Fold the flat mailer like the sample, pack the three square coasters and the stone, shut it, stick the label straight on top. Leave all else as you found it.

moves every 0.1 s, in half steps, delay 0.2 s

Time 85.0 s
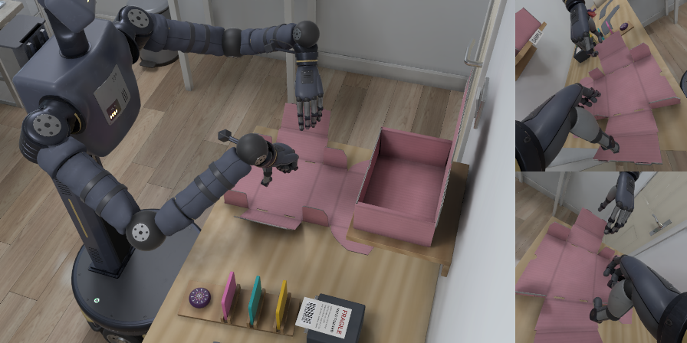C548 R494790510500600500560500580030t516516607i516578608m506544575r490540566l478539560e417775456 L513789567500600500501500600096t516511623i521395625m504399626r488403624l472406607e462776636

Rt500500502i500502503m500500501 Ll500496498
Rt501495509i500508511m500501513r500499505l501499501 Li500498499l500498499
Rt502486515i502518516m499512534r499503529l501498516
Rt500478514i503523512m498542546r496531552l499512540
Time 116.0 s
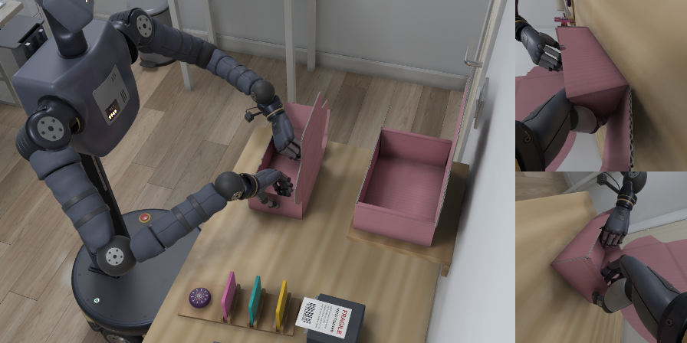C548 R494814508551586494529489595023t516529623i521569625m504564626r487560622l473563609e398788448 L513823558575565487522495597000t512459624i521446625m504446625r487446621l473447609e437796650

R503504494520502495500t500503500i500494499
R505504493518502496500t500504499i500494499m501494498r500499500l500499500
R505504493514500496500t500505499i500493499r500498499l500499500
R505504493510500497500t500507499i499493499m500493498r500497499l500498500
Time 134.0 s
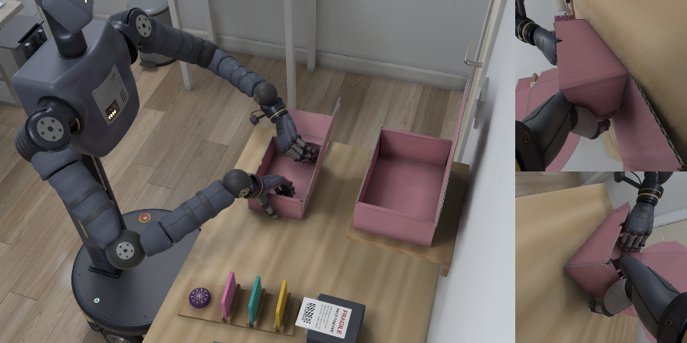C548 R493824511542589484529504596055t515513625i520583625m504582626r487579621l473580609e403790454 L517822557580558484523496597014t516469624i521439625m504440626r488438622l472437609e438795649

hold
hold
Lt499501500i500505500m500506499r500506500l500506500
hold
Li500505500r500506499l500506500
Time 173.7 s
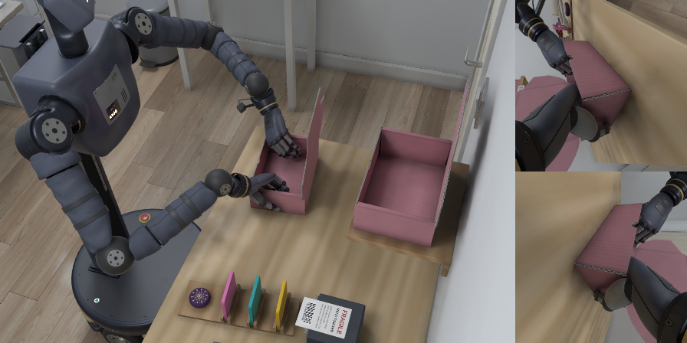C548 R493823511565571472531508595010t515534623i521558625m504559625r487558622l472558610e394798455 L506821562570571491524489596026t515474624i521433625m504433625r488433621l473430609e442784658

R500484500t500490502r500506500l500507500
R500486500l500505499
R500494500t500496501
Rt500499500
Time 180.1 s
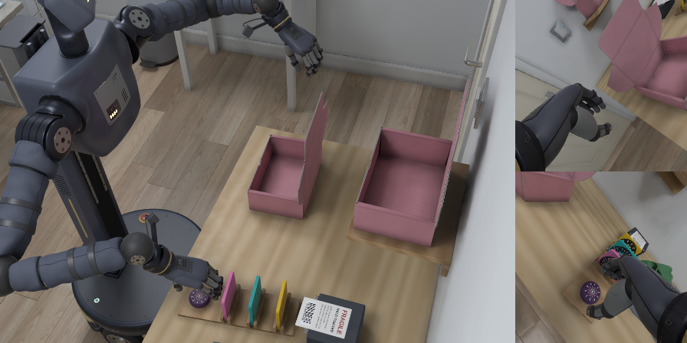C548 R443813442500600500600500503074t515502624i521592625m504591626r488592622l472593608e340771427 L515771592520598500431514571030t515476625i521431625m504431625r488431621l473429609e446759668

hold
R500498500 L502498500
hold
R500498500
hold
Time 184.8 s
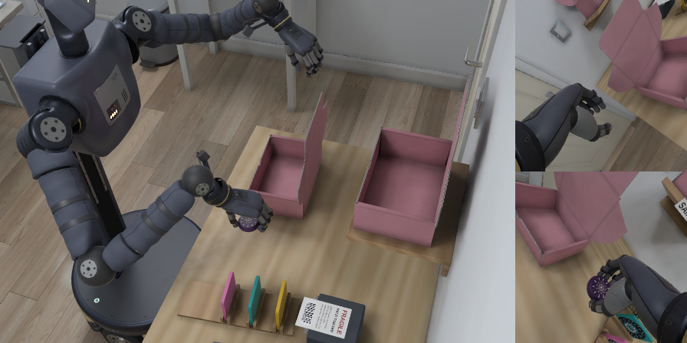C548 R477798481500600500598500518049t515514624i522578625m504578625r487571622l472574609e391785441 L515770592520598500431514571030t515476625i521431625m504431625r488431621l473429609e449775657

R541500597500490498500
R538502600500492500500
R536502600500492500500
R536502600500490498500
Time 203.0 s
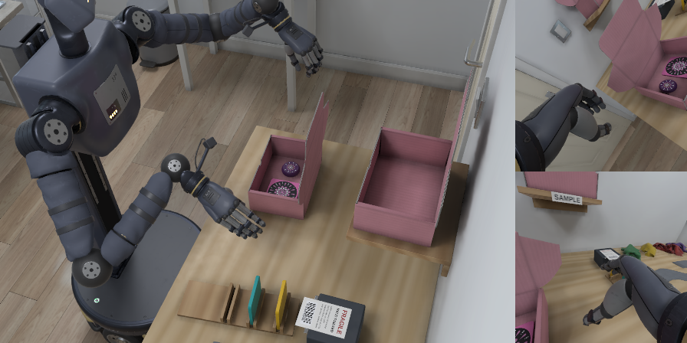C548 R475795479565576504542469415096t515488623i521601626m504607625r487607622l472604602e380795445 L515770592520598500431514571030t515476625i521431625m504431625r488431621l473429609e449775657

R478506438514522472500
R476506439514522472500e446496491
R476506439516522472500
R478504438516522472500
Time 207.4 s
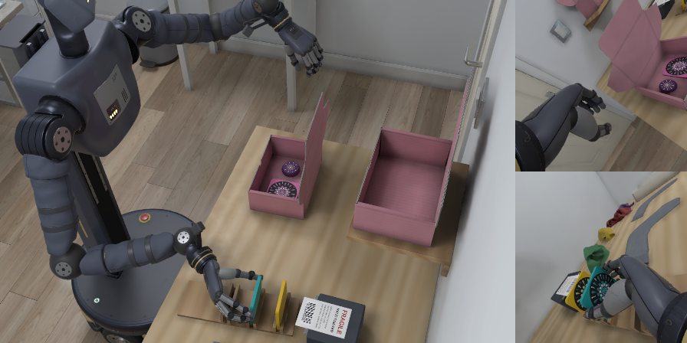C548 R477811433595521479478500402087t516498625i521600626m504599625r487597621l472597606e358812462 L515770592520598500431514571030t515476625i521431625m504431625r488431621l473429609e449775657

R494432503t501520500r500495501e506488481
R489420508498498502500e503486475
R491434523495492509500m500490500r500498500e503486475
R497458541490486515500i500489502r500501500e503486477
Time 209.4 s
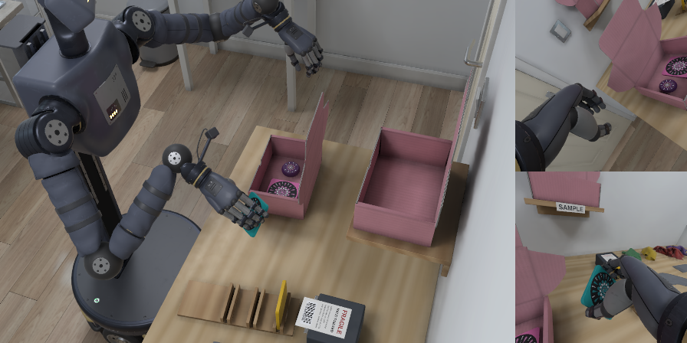C548 R479788484561579505548468418085t515500625i521600626m504600625r488594622l472597606e385801454 L515770592520598500431514571030t515476625i521431625m504431625r488431621l473429609e449775657

R524506561486478528500
R526510559485478526500
R528512559485480526500
R528514557485480526500e557474533
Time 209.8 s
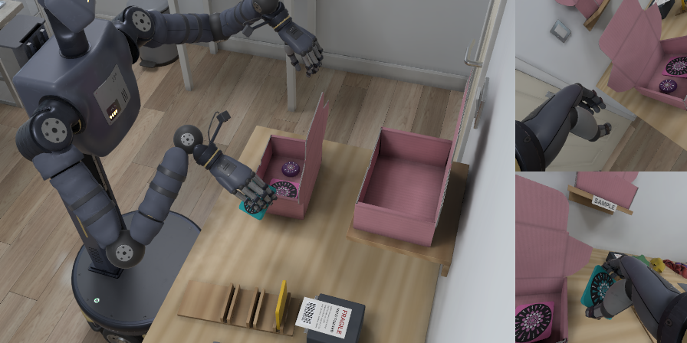C548 R482789497543590503566471430085t516500625i521600626m504600625r488594622l472597606e399797460 L515770592520598500431514571030t515476625i521431625m504431625r488431621l473429609e449775657

R528514559485478526500e555470533
R528514559485478526500
R528514559485480526500
R528514559485480526500
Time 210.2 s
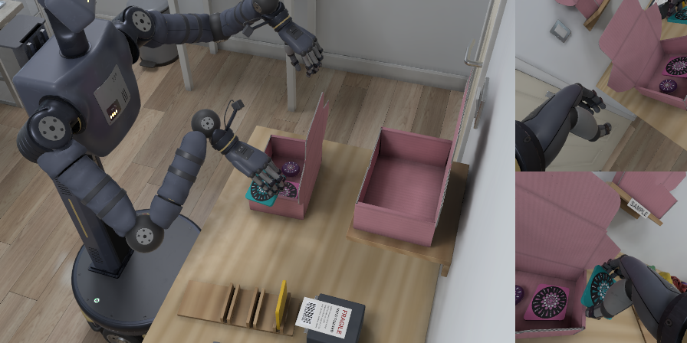C548 R487793509525597497580478445085t516500625i521600626m504600625r488594622l472597606e411792467 L515770592520598500431514571030t515476625i521431625m504431625r488431621l473429609e449775657

R528514559485480526500
R528516559485478526500
R528516561485478526500e543460549
R526514557485480524500e544446540
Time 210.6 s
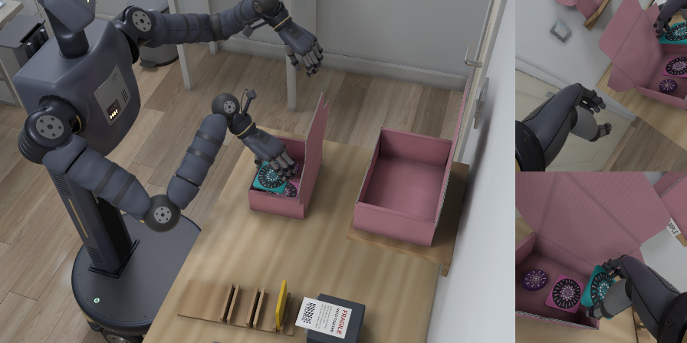C548 R493796522506599488591490460085t516500625i521600626m504600625r488594622l472597606e421786478 L515770592520598500431514571030t515476625i521431625m504431625r488431621l473429609e449775657

R517508536490488515500e527460523
R506502513t502521501
hold
hold
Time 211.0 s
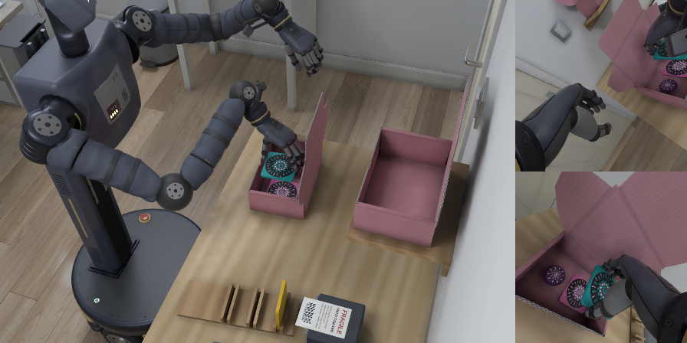C548 R497799531493598479596501471085t516500625i521600626m504600625r488594622l472597606e430777486 L515770592520598500431514571030t515476625i521431625m504431625r488431621l473429609e449775657

R503544495502498498500e493504481
R507586493e485518478
R505606491t499521500e478534489
R499598496e478538501
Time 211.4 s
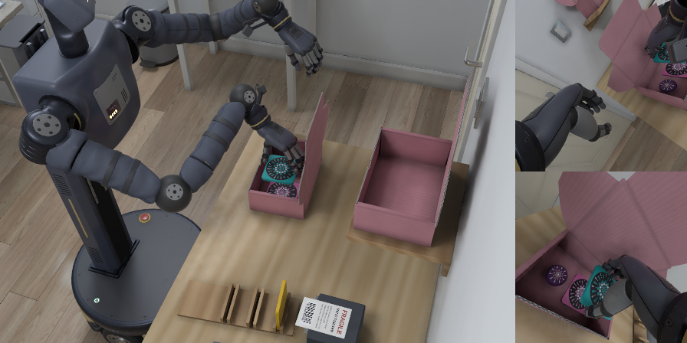C548 R497805531494598480596500472085t517500625i521600626m504600625r488594622l472597606e429777485 L515770592520598500431514571030t515476625i521431625m504431625r488431621l473429609e449775657

R498572498
R498542500
R500518500
hold
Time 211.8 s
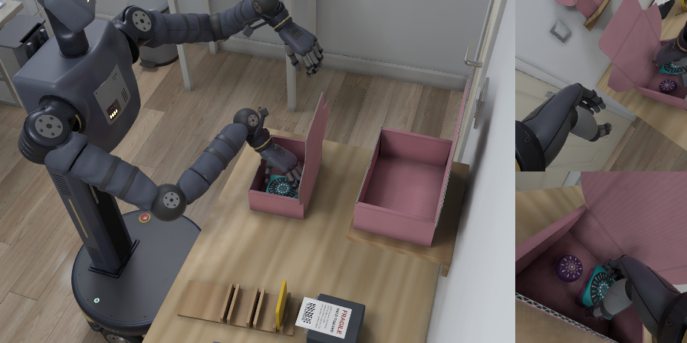C548 R497823530494598480596500472085t516500625i521600626m504600625r488594622l472597606e425784484 L515770592520598500431514571030t515476625i521431625m504431625r488431621l473429609e449775657

hold
R500498500t500516501i499492502m500493501
Rt500505501i500497501m500498501
Rt500499500i500501500m500501500r500501500l500501500
R500498500t500498500i500502500m500502500r500502500l500502499
Rt500497500i500503499m500503499r500504500l500503499
R500492500t500496500m500504500r500505500l500504498
R500454500t500491498i500504499m500505500r500510500l500506497
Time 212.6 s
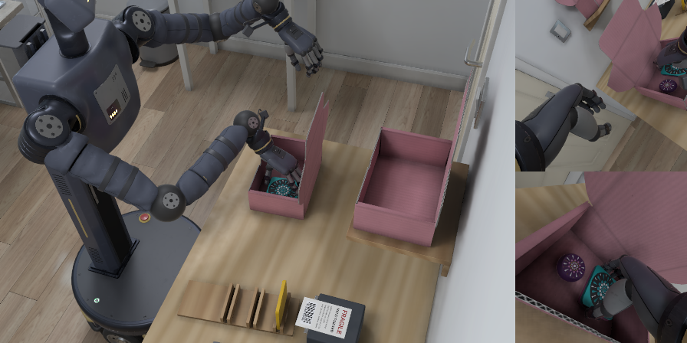C548 R497824530494598480596500472090t516498625i521602625m504601625r488595622l472597606e424785484 L515770592520598500431514571030t515476625i521431625m504431625r488431621l473429609e449775657

R500414498t499493498m500503500r500507500
R497396496500502500500r500506499l500503498
R495404491501504496500e518462487
R484434472506510487500e499484464
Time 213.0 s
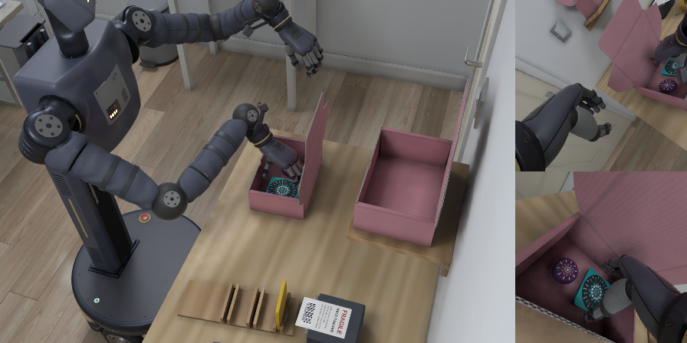C548 R498815530495598480596500472096t516490623i521605624m504606625r488605622l472603603e426781484 L515770592520598500431514571030t515476625i521431625m504431625r488431621l473429609e449775657

R475468451511518480500
R470488440515520476500
R469492436517522474500
R469494438516522472500
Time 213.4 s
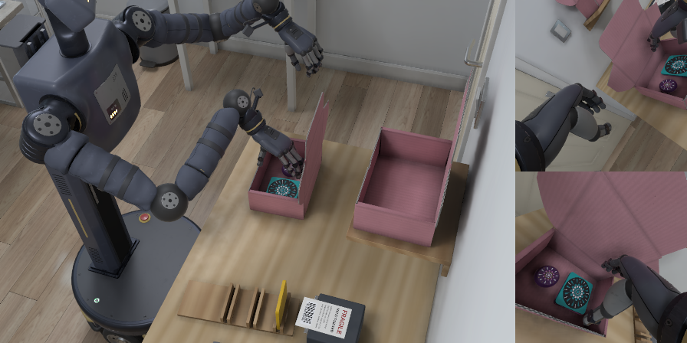C548 R495800524502599485593493465096t515488623i521606624m504606625r488607621l473601604e426778477 L515770592520598500431514571030t515476625i521431625m504431625r488431621l473429609e449775657

R470494440516522472500
R470494440515522474500
R469492438515522474500e443522449
R470494440517522474500e441518452
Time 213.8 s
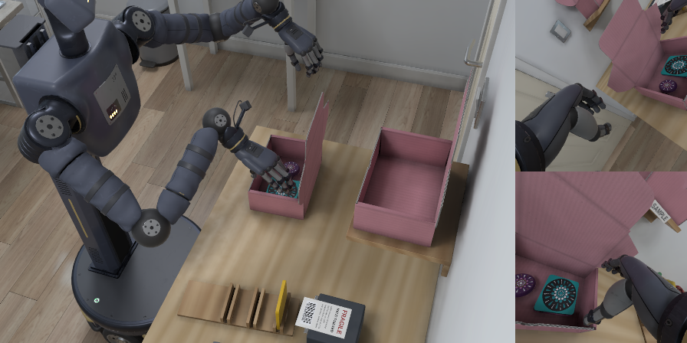C548 R489798511521598496583480449096t515488623i521606624m504606625r488607621l473601604e415786464 L515770592520598500431514571030t515476625i521431625m504431625r488431621l473429609e449775657

R470494440517522474500
R470496440515522474500
R472496439514522472500
R478498438514522472500
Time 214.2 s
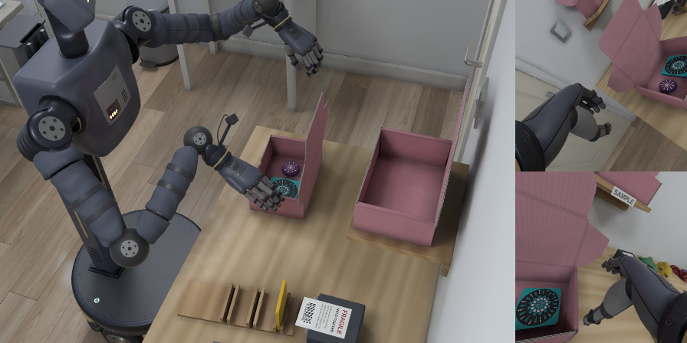C548 R484796499540592502569472433096t515488623i521606624m504606625r488607621l473601604e402791454 L515770592520598500431514571030t515476625i521431625m504431625r488431621l473429609e449775657

R481500438516522472500e435510470
R485502435517522474500e438506472
R489504435515522474500e440506478
R493504434514522472500e443506483
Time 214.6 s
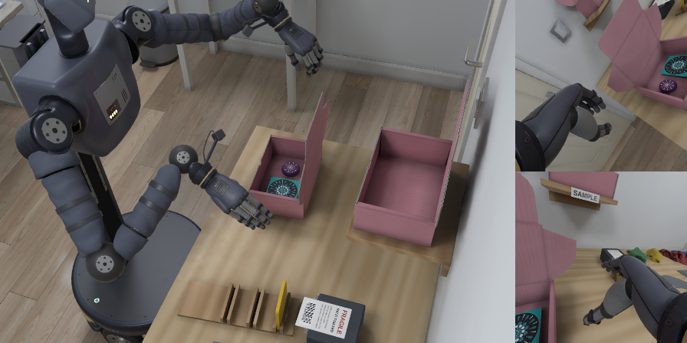C548 R479795485558581505551468420096t515488623i521606624m504606625r488607621l473602604e388794447 L515770592520598500431514571030t515476625i521431625m504431625r488431621l473429609e449775657

R495506434516522472500e446506487
R495508434516522472500e450506491
R493506434514522472500
R493506436514522472500
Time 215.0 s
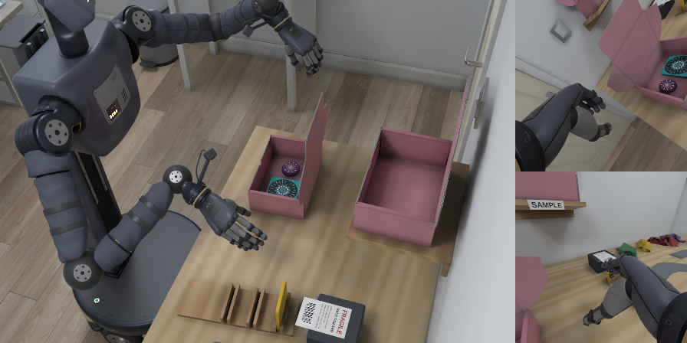C548 R478796471574567503531470410096t515488623i521606624m504606625r488607621l473602604e376795443 L515770592520598500431514571030t515476625i521431625m504431625r488431621l473429609e449775657

R495506436517522474500
R495506436517522474500e472506502
R495506434514522472500e476506501
R495506436514522472500e481510507
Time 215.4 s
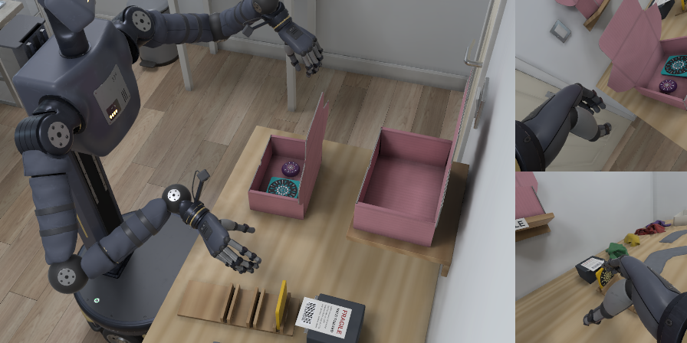C548 R478797457586551497510478403096t515488623i521606624m504606625r488607621l473602603e367797443 L515770592520598500431514571030t515476625i521431625m504431625r488431621l473429609e449775657

R495506436516522472500e485512510
R495504436516522472500e489512512
R498510440515522474500e494524527
R512534454510516483500e503542550
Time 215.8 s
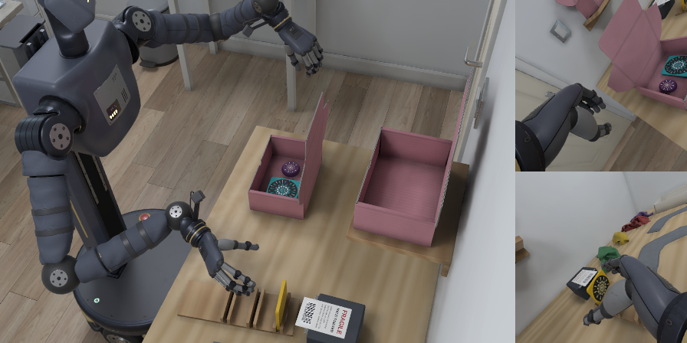C548 R477797443594533488491489401096t515488623i521606624m504606625r488607621l473602603e362798444 L515770592520598500431514571030t515476625i521431625m504431625r488431621l473429609e449775657

R524558470507510489500e510548561
R520546485e510532543
Re504512518
hold
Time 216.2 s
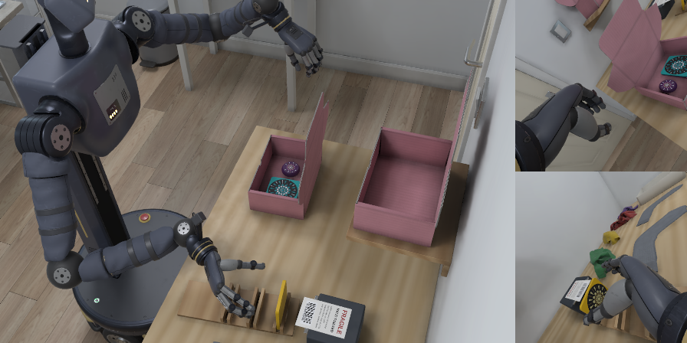C548 R480803432596521479479500402096t515488623i521606624m504606625r488607621l473602603e363806452 L515770592520598500431514571030t515476625i521431625m504431625r488431621l473429609e449775657

hold
hold
hold
hold
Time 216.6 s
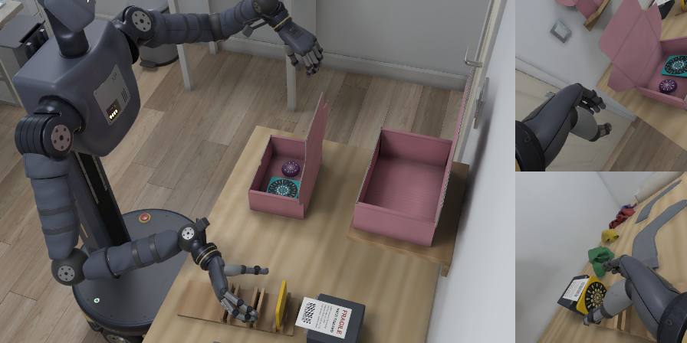C548 R481805432595521479478500402096t515488623i521606624m504606625r488607621l472603603e363807455 L515770592520598500431514571030t515476625i521431625m504431625r488431621l473429609e449775657

hold
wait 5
R529518494e524516527
R555534487e547526552
R559530488e551522552
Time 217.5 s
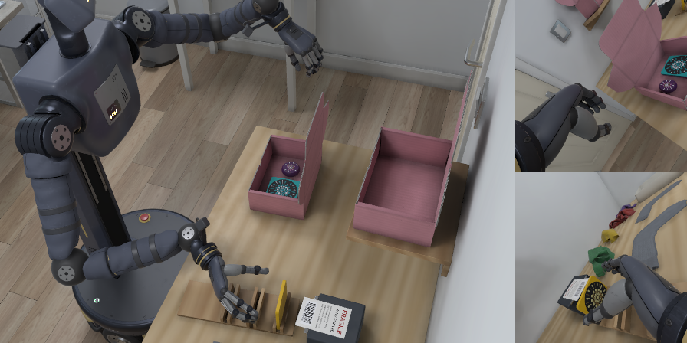C548 R481805432595521479478500402096t515488623i521606624m504606625r488607621l472603603e363807455 L515770592520598500431514571030t515476625i521431625m504431625r488431621l473429609e449775657

R547516490e543510531
R525506495
hold
hold
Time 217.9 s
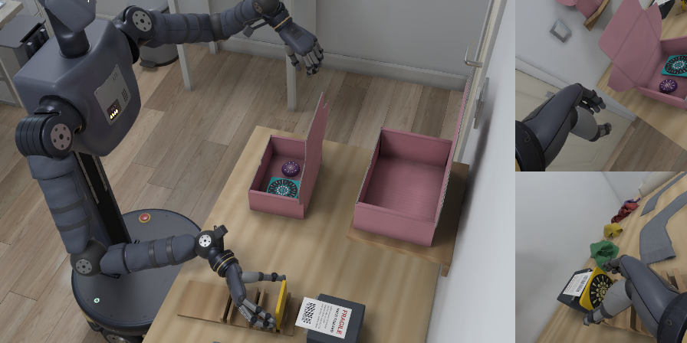C548 R492811429595521479478500402096t515488623i521606624m504606625r488607621l472603603e373811464 L515770592520598500431514571030t515476625i521431625m504431625r488431621l473429609e449775657

hold
hold
Rt500508501i500494501m500496500r500496500l500497502 L502474473496492503500
Rt500511501i500491501m500495500r500494500l500496502 L503446445493482505500
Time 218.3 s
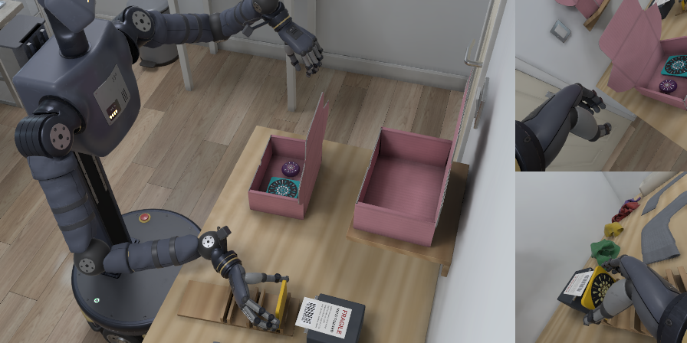C548 R493811429595521479478500402096t515488623i521606624m504606625r488607621l472603603e374811464 L515770592520598500431514571030t515476625i521431625m504431625r488431621l473429609e449775657

Rt500510501i500492501m500494500r500494500l500496502 L505432433491478507500
Rt500508500i500494500m500494500r500494500l500495502 L505434433491478507500
Rt500502500i500500501m500494500r500494500l500495502 L505438435493478505500
R500500500m500499500r500494500l499495502 L505442433493478505500
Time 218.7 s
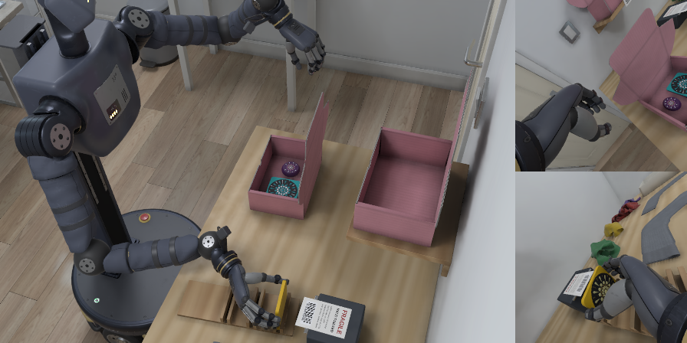C548 R493811429595521479478500402088t515497624i521599625m504601625r488601621l473597606e374811464 L516760581516599497422514561030t515476625i521431625m504431625r488431621l473429609e458772648

Rt499511501i500492501m500497500r500498501l499501500 L504454427495480505500
Rt499521501i500487501m500496500r500497501 L505464421496482503500
Rt500528500i499485501m500493500 L507478416496482501500
R500496500r500498500l500502499 L506488412498484500500
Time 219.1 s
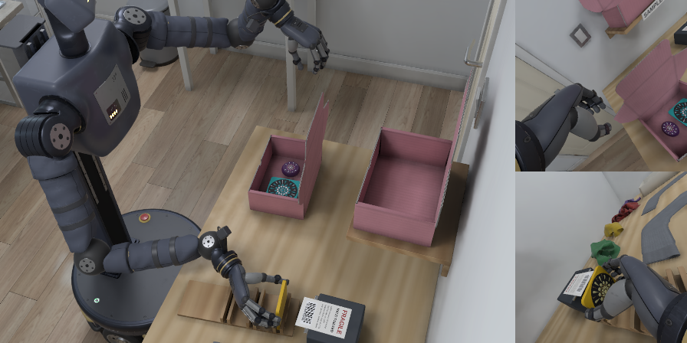C548 R493811429595521479478500402086t516497624i521598625m504599625r488597621l473591609e374811464 L517749566513599495413514547030t515476625i521431625m504431625r488431621l473429609e469764632

R500476500m500493501 L508496410500484500500
R500452500r500497500 L508498408500484500500
R494428503500498500500i500485502 L508500408500484500500
R487420510498496502500e499486476 L507500414500486498500
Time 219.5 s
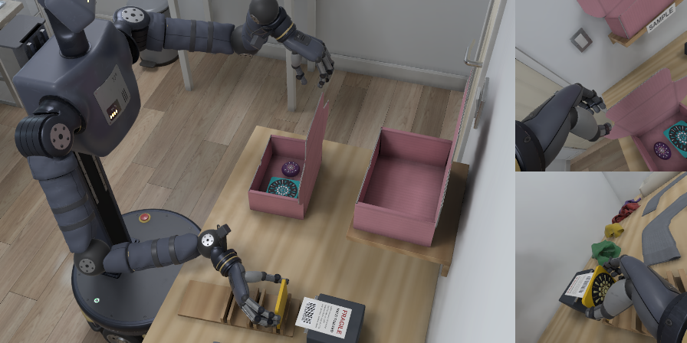C548 R493808429595521479478500402085t515499624i521598625m504599625r488598621l473591608e374811464 L519746547512599495408513536030t515476625i521431625m504431625r488431621l473429609e474759615

R484436528493492511500e494486473 L503500447500492498500
R486462546488486518500e489488477
R488478562487482522500e489490481
R489484566485480526500
